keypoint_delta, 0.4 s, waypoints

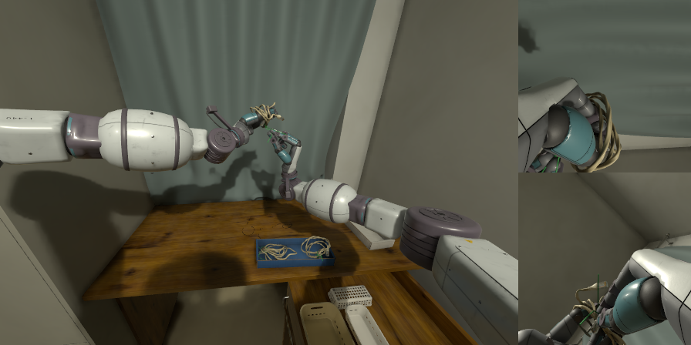R 51 118 642, -74 -67 5, 67 -74 -2, 0, tips 20 54 153, 25 66 156, 9 56 79. L 43 37 665, 86 -45 25, 16 -24 -96, 0, tips 17 -59 150, 30 -59 153, 6 -66 155. Base. Head 0 23. Camera 770, 0 39 92, 100 0 0

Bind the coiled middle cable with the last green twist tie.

R508507491498505515497504507t507540479i507460478m500500500 L505510494499499506497499506t510472485i499521488m501514493 B500500500
